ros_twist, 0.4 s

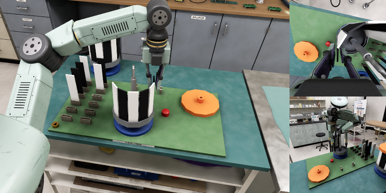R 668 -238 213, 0 0 -100, -30 96 0, 16. Base. Camera 43 -368 693, 73 19 -65, 27 -96 3

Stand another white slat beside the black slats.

twist: {linear: {x: 0.000, y: 0.000, z: 0.007}, angular: {x: 0.00, y: 0.00, z: 0.00}}
gripper: {position: 0.018}
cmd_vel: {linear: {x: 0.000, y: 0.000}, angular: {z: 0.000}}
